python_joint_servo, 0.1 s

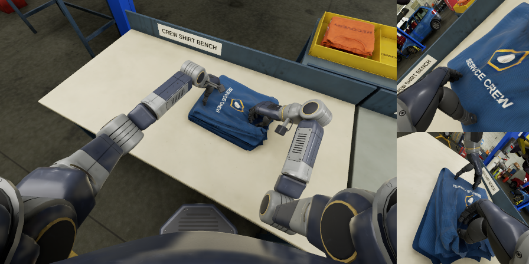R joints 18 16 7 92 39 -88 -58, 486 -236 86, 7 14 -99, 77 63 14, 16, tips 14 31 125, 21 61 125, 4 64 125, -12 62 121, -27 63 110. L joints -4 55 -50 46 38 -51 3, 639 -61 80, 0 -1 -100, -82 57 -1, 96, tips 16 9 123, 21 -106 124, 4 -106 125, -13 -107 121, -28 -103 103. Torso joints 639. Base. Head 0 60. Camera 99 -1 683, 50 0 -87, 0 -100 0
right.servo_j([0.313, 0.272, 0.119, 1.607, 0.687, -1.534, -1.007])
right.gripper.move(0.016)
right.move_thumb(0.014, 0.031, 0.125)
right.move_index(0.021, 0.061, 0.125)
right.move_middle(0.004, 0.064, 0.125)
right.move_ring(-0.012, 0.062, 0.121)
right.move_little(-0.027, 0.063, 0.110)
left.servo_j([-0.066, 0.964, -0.876, 0.797, 0.656, -0.892, 0.051])
left.gripper.move(0.096)
left.move_thumb(0.016, 0.009, 0.123)
left.move_index(0.021, -0.106, 0.124)
left.move_middle(0.004, -0.106, 0.125)
left.move_ring(-0.013, -0.107, 0.121)
left.move_little(-0.028, -0.103, 0.103)
torso.move(0.639)
base.move(0.000, 0.000, 0.000)
head.move(-0.001, 1.050)

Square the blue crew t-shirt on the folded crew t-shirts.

right.servo_j([0.330, 0.327, 0.124, 1.647, 0.696, -1.626, -0.978])
right.gripper.move(0.027)
right.move_thumb(0.013, 0.022, 0.125)
right.move_index(0.021, 0.062, 0.125)
right.move_middle(0.004, 0.065, 0.125)
right.move_ring(-0.012, 0.063, 0.121)
right.move_little(-0.027, 0.065, 0.110)
left.servo_j([-0.064, 0.963, -0.876, 0.796, 0.656, -0.893, 0.049])
left.move_thumb(0.015, 0.008, 0.123)
left.move_index(0.021, -0.107, 0.124)
left.move_middle(0.004, -0.106, 0.126)
left.move_little(-0.028, -0.104, 0.102)
